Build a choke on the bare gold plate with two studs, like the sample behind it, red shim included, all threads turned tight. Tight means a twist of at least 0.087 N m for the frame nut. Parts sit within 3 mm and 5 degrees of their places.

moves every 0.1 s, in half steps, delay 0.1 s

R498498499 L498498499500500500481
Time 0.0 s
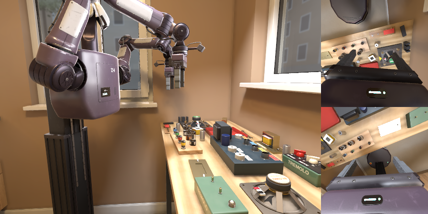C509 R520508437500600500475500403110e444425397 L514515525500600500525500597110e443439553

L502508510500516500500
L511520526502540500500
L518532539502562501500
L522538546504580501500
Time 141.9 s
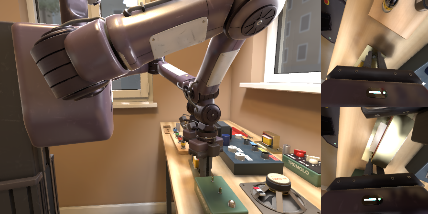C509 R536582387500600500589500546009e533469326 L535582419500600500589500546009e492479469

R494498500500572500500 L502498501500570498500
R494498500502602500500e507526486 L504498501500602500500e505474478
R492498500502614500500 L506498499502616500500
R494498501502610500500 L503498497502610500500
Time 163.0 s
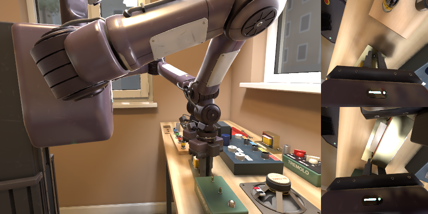C509 R536582387500600500589500547015e533470326 L535582418500600500588500547015e491480469

R494498500500572500500 L502498501502572500500
R494498500500602500500e507526488 L504498501502602500500e507472478
R492498500500614500500 L504498499500614500500
R492498502500608498500e506526492 L504498499500608500500
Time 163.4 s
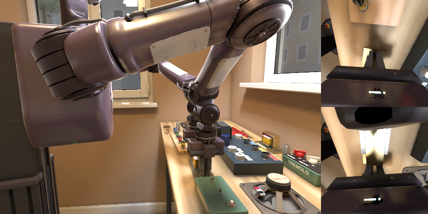C509 R535582387500600500599500487009e535475323 L536582419500600500599500488009e492475466

R496498501500568500500e503514495 L502498500500568500500
R498498500500524500500 L500498500500524500500
hold
hold
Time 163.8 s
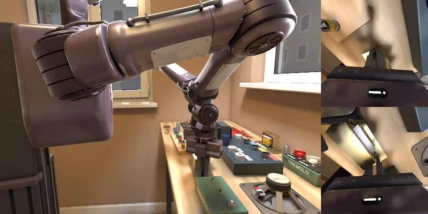C509 R534582387500600500586500449009e535477323 L537582418500600500586500449009e492473464

R500498500500500500510 L498498500502500500510
R500498500500496500506 L498498500502496500506
R500498500501482498500 L496498501500482500500
R501498498501462498500 L496498501500462500500
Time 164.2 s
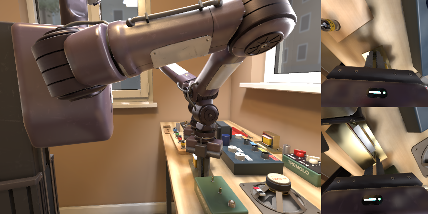C509 R535582387500600500589500454016e535476323 L537582418500600500589500454009e492473464

R501498498500428500500 L494498501500430500500e501516510
R502498500500398500500 L492498500500400498500
R504498501500386500500e492472518 L490500501500386498500
R502500501498392500500 L492500500500390500500
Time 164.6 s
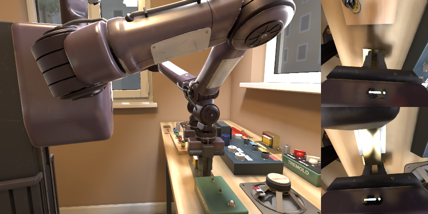C509 R536582387500600500598500520015e534472325 L535582418501600500598499520015e492478468

R500498500500432500500 L494498500500430500500
R500498500500476500500 L496498499500476500500
L498500499
hold
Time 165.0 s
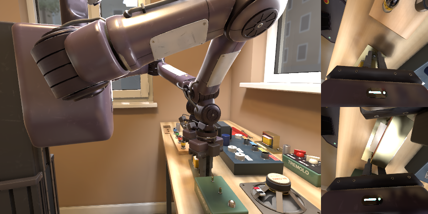C509 R536582387500600500587500549015e533470326 L535582418500600500587500549015e491481470

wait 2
R498498499500500500485 L498498500500500500485
R498500499500504500500 L498498500500504500500
R496500499500518500500 L498498500500518500500e502492493
R496498499500536500500 L500498500500536500500
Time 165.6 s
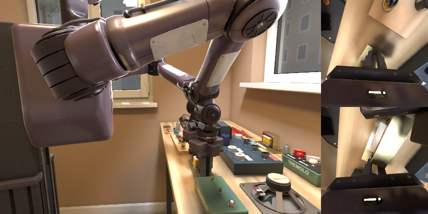C509 R536582387500600500589500546012e534470326 L535582419500600500589500546013e491480469

R495498497500570498500e504516493 L502498500500570500500
R493498498500602498500 L504498501500602500500e503472481
R492498500502616500500 L504498499500616500500
R492498500502610500500e507530488 L503498497500608500500
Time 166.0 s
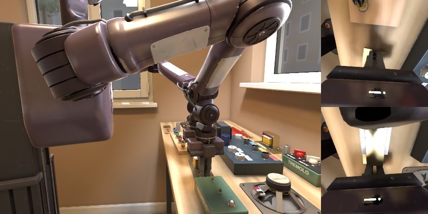C509 R535582387500600499599500488009e535475323 L536582419500600500599500488009e492475466

R496498501500568500500e503514497 L501498498500568500500
R498498500500524500500 L498498499500524500500
hold
hold
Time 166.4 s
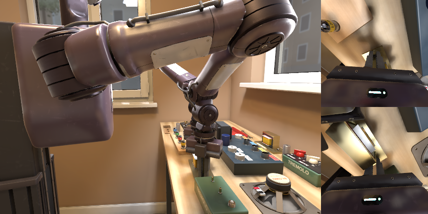C509 R534582387500600500586500448009e535477323 L537582419500600500586500449009e492472464

R500498498500498500510 L498498500500500500510
R500498498500496500506 L498498500500496500506
R500498498500482500500 L496498501500482500500
R501498498500462500500 L496498501500462500500
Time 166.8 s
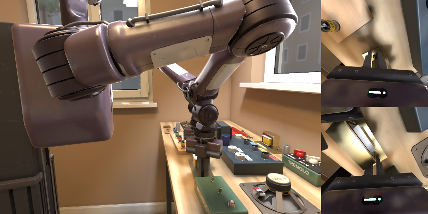C509 R535582387500600500589500454014e535477322 L537582419500600500589500454019e492473465

R502498500500428500500 L494498500500428500500e501518510
R502498500500398500500 L492498500500398500500
R504498499500386500500e492470518 L490500502500386500500
R502498501500392500500 L492500500500392500500
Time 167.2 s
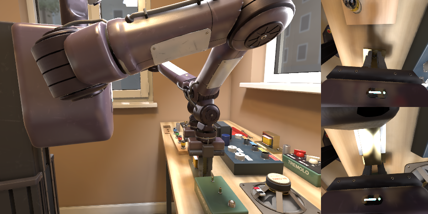C509 R536582387500600500598500520015e534472325 L535582419500600500598500520015e492478468

R500498502500432498500 L496498499500432500500
R500500500500476500500 L498498499502476500500
R500500498500496500500
R498498499 L498500499500500500500
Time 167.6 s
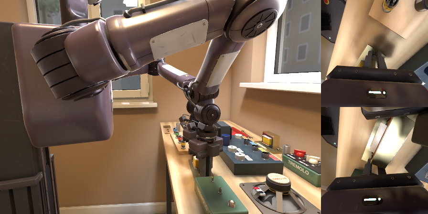C509 R536582387500600500587500549015e533470326 L535582418500600501587500549015e492481469

R496498499500500500485 L498500500500500500485
hold
R498498500500504500500 L498498500500504500500
R498498499500518500500 L498498500500518500500
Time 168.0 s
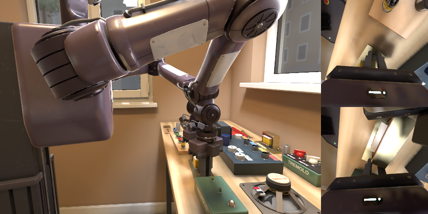C509 R536582387500600500589500546010e533470326 L535582419500600500589500546009e492481469

R498498499500538500500 L500498500500538500500e502486491
R493498498500572500500e504516493 L502498501500572500500
R493498498500602498500 L504498501500602500500
R492498500500614500500e508528490 L504498499500614500500e505470478
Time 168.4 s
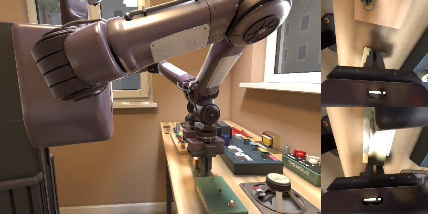C509 R535582387500600500600500498009e534473324 L536582419500600500600500498009e492477467

R492498500500608500500e506524492 L504498499500608500500
R496498501500568500500 L502498500500568500500
R498498499500524500500
hold
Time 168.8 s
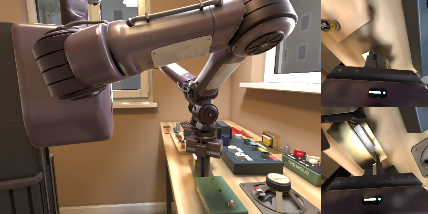C509 R534582387500600500586500449009e535477323 L537582418500600500586500449009e492472464

L498498500500500498500
hold
hold
R500498498500500498510 L498498500500500500510
R500498498500496498506 L498498500500496500506
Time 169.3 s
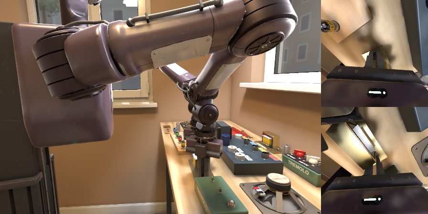C509 R534582387500600500586500448009e535477322 L537582418500600500586500449009e492472464

R500498498500482500500 L496498501500482500500
R501498498500462500500 L496498501500464500500
R502498500500428500500 L494500500500430500500
R502498500500398500500e494474516 L492498500500398500500e500526515
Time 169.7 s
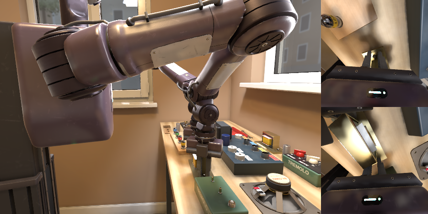C509 R535582387500600500595500468015e535475323 L536582419500600500595500468016e492475466

R504500499500384500500 L490498501500384500500e500528515
R504498501500390500500 L492498500500390500500e500532515
R502498501500432500500 L494500500500432500500e501522506
hold
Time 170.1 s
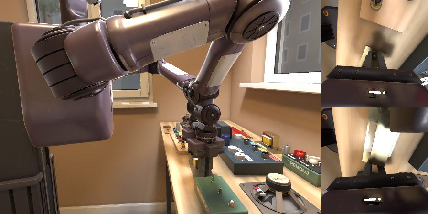C509 R536582387500600500589500545015e533469326 L535582419500600500589500545015e491480469

hold
L498498499500500500500
hold
hold
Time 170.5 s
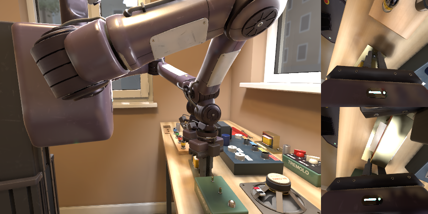C509 R536582387500600500588500548015e533469326 L535582418500600500587500549015e491480469

R496500501500498498485 L498500500500500500485
R496500501500502500500 L498500500500504500500
R498498499500518500500 L498498500500518500500
R498498499500538500500 L500498500500538500500
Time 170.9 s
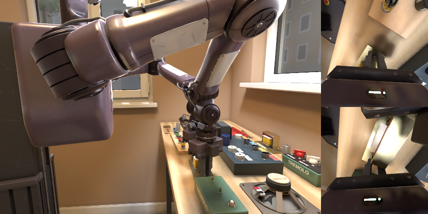C509 R536582387500600500590500543015e533470326 L535582419500600500590500544014e491480469

R493498498500570500500 L502498500500570500500
R493500498500602500500e507526488 L504498499500602500500e505472478
R492498500500614500500 L506498499500614500500
R492498500500608498500 L503498497500608500500
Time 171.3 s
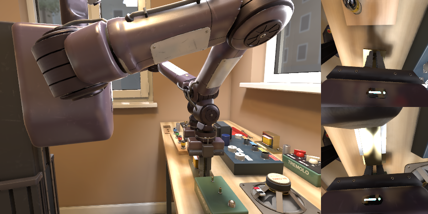C509 R535582387500600500597500477009e535475323 L536582419500600500597500477009e492475466

R494498500500570500500 L501498498500568500500
L498498499500526500500
R498498499
hold
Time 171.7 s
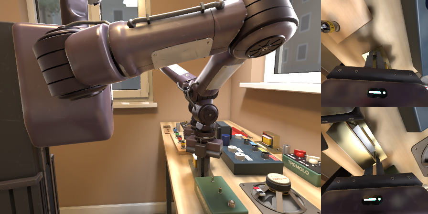C509 R534582388500600500586500449009e535478322 L537582419500600500586500448009e492473464

R498498499500500500510 L496498499500498500510
R498498499500500498506 L496498499500498500506
R498498499500496498500e499492504 L496498499500496500500
R500498498500482500500 L496498499500484500500
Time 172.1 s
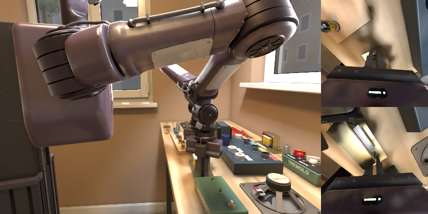C509 R534582387500600500586500450009e535477322 L536582418500600500587500450019e492473465

R500498498500464500500 L496498501500464500500e502506500
R504498499500430500500 L496500501500428500500
R504500499500398500500e494476516 L494500501500398500500
R504500501500384500500 L492500502500386500500
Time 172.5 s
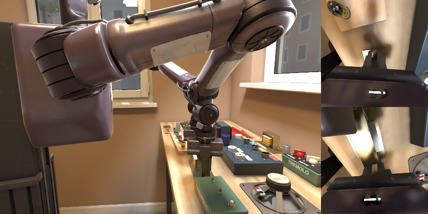C509 R535582387500600500600500498015e534473324 L536582419500600500600500498015e492477467

R505498503500390500500 L492498500500392498500
R502498500500432500500 L494498500500432500500e500514506
L496498499500476500500
hold
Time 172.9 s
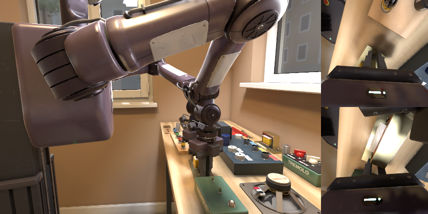C509 R536582387500600500587500549015e533470326 L535582419500600500587500549015e491480469

R498498499500500500500
hold
R498498500500500498485 L498498500500500500485
hold
R498498500500504500500 L500500500500504500500
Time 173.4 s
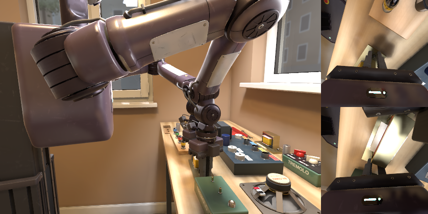C509 R536582387500600500587500549015e533470326 L535582419500600500587500549015e491480470

R498498500500518500500 L500500500500518500500
R496500499500538500500e502506501 L502500500502536500500
R494500500500572500500 L502500501502572500500
R492500500500602500500 L504500501500602500500
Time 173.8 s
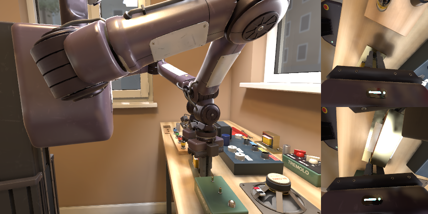C509 R536582387500600499596500529009e534472325 L535582419500600501596500529009e492478468

R492500500502614500500e507530488 L506500499500616500500e503472479
R492500502502610500500e506526490 L503498497500610500500
R494500501500570500500 L501498498500570500500
R496500499500526500500
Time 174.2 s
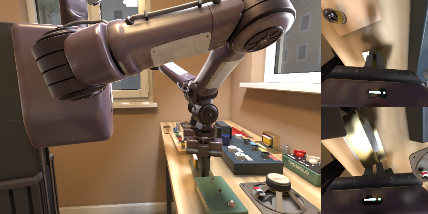C509 R535582388500600500588500453010e535477323 L537582419500600501588500453010e492472464

R498500499
hold
R498500499500500500510 L495498497500502500510
R498500499500500500505 L495498497500500500505
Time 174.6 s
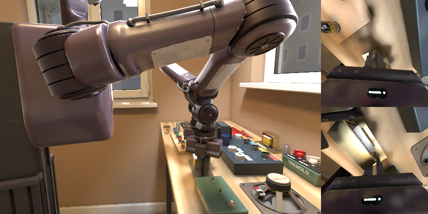C509 R535582388500600500586500449010e535477322 L537582419500600501586500449010e492472464

R498500499500498500500 L495500497498496500500
R500500498500484500500 L495500497498484500500
R500498498500462500500 L496498499500464500500
R502498500500428500500e495480514 L494498501500428500500
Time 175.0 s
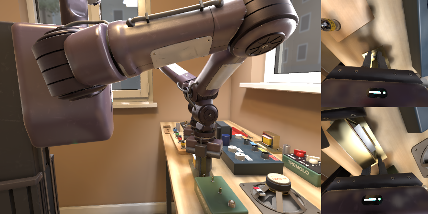C509 R535582387500600500590500457015e535476322 L537582418500600500590500457015e492474465

R504498501500398500500 L492498502500398500500
R504498501500386500500 L490500502500386500500e500528515
R504498501500392500500 L492500500500390498500
R502498500500432498500 L495498497500432500500
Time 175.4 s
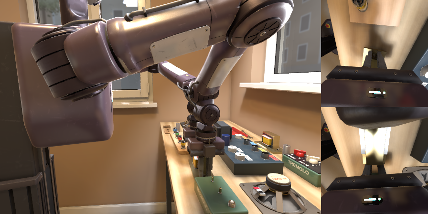C509 R536582387500600500595500530015e534471325 L535582419500600500595500530015e491479469

R500498500500476498500 L496498499500476500500
R498498499500496500500 L498498499
hold
hold
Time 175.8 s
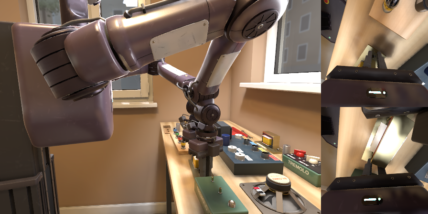C509 R536582387500600500587500549015e533470326 L535582419500600500587500549015e491480470

R498500500500502500485 L498500500500500500485
hold
hold
L498498499500502500500
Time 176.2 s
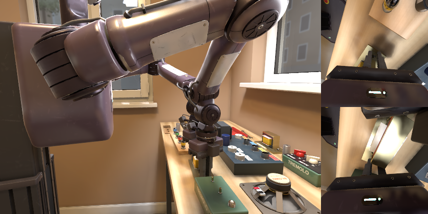C509 R536582388500600500588500548015e534470326 L535582419500600500587500549015e491481470

R498498499500506500500 L498498499500506500500
R498498499500510500500 L500498500500510500500
L500498500500508500500
hold
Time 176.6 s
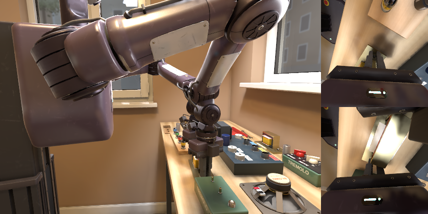C509 R536582387500600500589500545010e534471325 L535582419500600500589500545010e491480469

R498498500500502500500
hold
R498498499500508500500 L500498500500508500500
R498498499500538500500e502506500 L502498500500538500500
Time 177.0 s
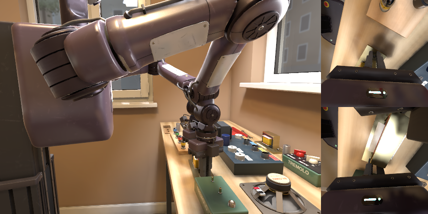C509 R536582387500600500591500542010e534471325 L535582419500600500590500543010e492480469

R496498499500566500500 L502498501501566498500
R496498499500550500500 L500498502501550498500
hold
hold
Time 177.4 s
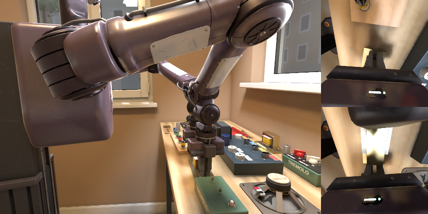C509 R535582387500600500599500511009e534473324 L536582419500600500599500511010e492478468

L498498500
R498498500500504500500 L498498500500504500500
R496498501500534500500 L500498500500534500500
R496498501500558500500 L502498500500558500500e502480485
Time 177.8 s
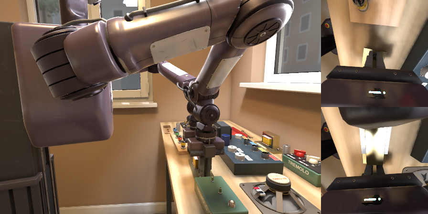C509 R535582387500600500600500500009e535474324 L536582419500600500600500500009e492477468

R496498499500542500500 L500498500500542500500
R498498500500516500500 L500498500500516500500
hold
hold
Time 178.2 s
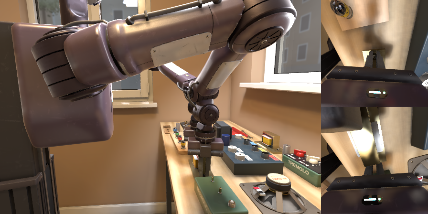C509 R535582387500600499598500482009e535475323 L536582419500600500598500482009e492475466

R497498503501540498500e502506500 L500498498500540500500
R495498503501572498500 L501498498500572500500
R497498503502554500500 L501498496500554500500
hold
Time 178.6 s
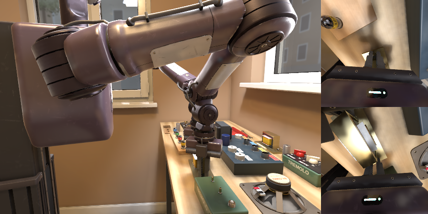C509 R534582387500600499587500451010e535477322 L537582419500600501587501450010e492472464

hold
hold
R501498504502502500510 L495498497498502500510
R501498504502502500507 L495498497498502500507
hold
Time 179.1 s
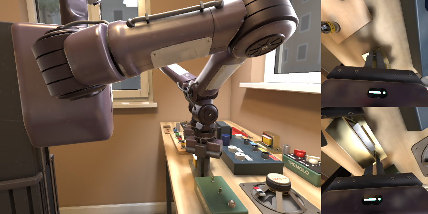C509 R534582387499600499586500449010e535478322 L537582419500600501586500449010e492472464

hold
hold
hold
R498488500 L498486499
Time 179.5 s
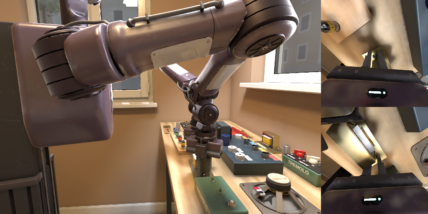C509 R535582387500600500586500449017e535477322 L537582419500600501586500448017e492472464

R496464499 L498464499
R496442499e491466490 L498442500
R498428499e487458491 L496428501
R497422495 L497422505
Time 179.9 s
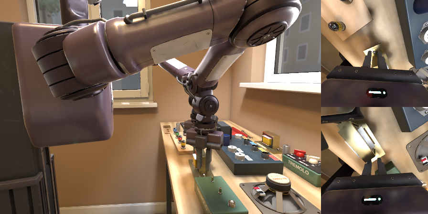C509 R535571387500600500586500449017e534471320 L537570419500600500586500448017e489466465

R497424486 L499424513
R496426478e479456474 L499426521
R498426476e471442474 L500426525
R496432476e473454476 L500432523
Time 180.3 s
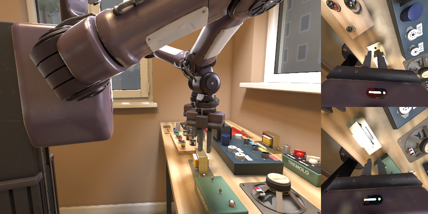C509 R534554383500600500586500449017e529461313 L537554422500600500586500448017e483458468

R495444481e477466481 L499444519
R497460486e481472490 L499460513
R498476492e485476498 L498476509
R499490496e492486502 L499488504
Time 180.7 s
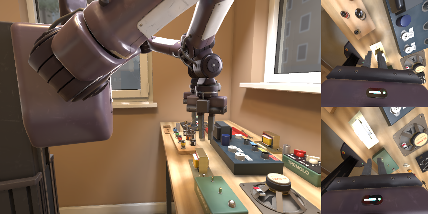C509 R534545380500600500586500449017e524454309 L537545426500600500586500448017e479453469

R498496499
hold
hold
hold
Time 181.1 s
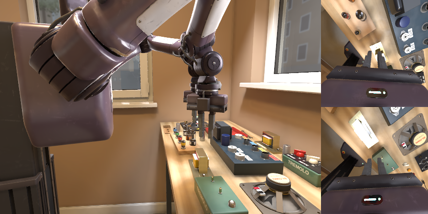C509 R534544380500600500586500449017e523453309 L537544426500600500586500448017e479453469

hold
hold
hold
hold
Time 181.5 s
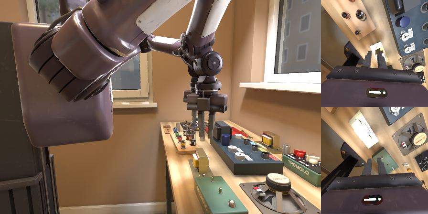C509 R534544380500600500586500449017e523453309 L537544426500600500586500448017e479453469

hold
